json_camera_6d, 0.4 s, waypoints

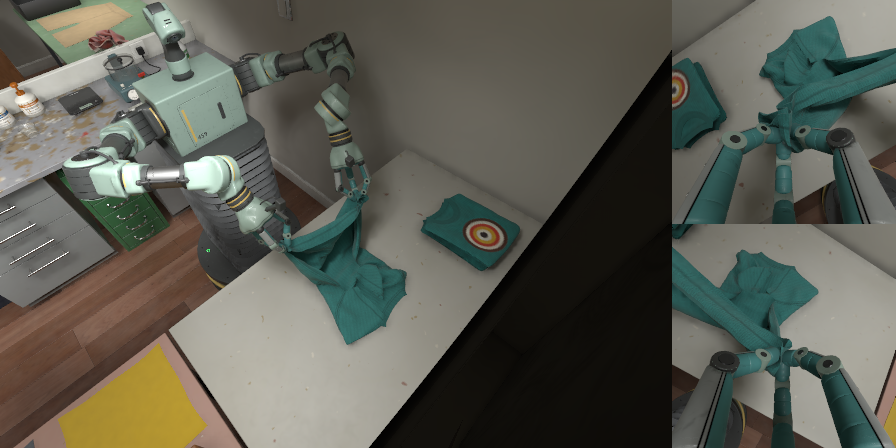R -131 58 872, 53 70 47, -64 70 -31, 0, tips 0 -13 143, 4 2 143, -5 1 142. L 59 -78 972, 28 90 34, -79 42 -46, 1, tips 0 12 144, 5 -5 141, -5 -4 141. Base. Camera 901, -6 -62 -78
{"right": {"position": [-0.131, 0.058, 0.872], "rotation": [0.548, 0.137, -0.825, -0.645, 0.698, -0.312], "gripper": 0.000, "thumb": [0.000, -0.013, 0.143], "index": [0.004, 0.002, 0.143], "middle": [-0.005, 0.001, 0.142]}, "left": {"position": [0.059, -0.078, 0.972], "rotation": [0.552, 0.137, -0.823, -0.785, 0.418, -0.457], "gripper": 0.001, "thumb": [0.000, 0.012, 0.144], "index": [0.005, -0.005, 0.141], "middle": [-0.005, -0.004, 0.141]}, "base": [0.000, 0.000, 0.000]}

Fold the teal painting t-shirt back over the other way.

{"right": {"position": [-0.128, 0.063, 0.868], "rotation": [0.549, 0.146, -0.823, -0.648, 0.697, -0.309], "gripper": 0.027, "thumb": [0.000, 0.009, 0.129], "index": [-0.024, -0.014, 0.116], "middle": [0.023, -0.014, 0.116]}, "left": {"position": [0.062, -0.073, 0.968], "rotation": [0.556, 0.144, -0.819, -0.785, 0.416, -0.460], "gripper": 0.022, "thumb": [0.000, -0.011, 0.129], "index": [-0.019, 0.011, 0.120], "middle": [0.020, 0.011, 0.119]}, "base": [-0.005, 0.000, 0.000]}
